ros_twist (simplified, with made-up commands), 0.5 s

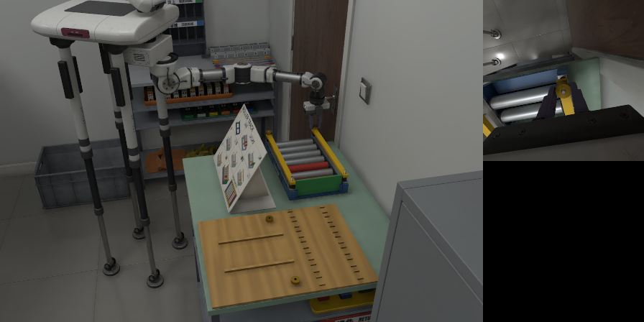R 891 205 108, 1 0 -100, 85 52 0, 27. Base. Camera 1230 -1741 1169, -29 79 -54, 94 33 -2

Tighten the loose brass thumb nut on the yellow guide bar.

twist: {linear: {x: 0.000, y: 0.000, z: 0.000}, angular: {x: 0.00, y: 0.00, z: -1.96}}
gripper: {position: 0.017}
cmd_vel: {linear: {x: 0.000, y: 0.000}, angular: {z: 0.000}}
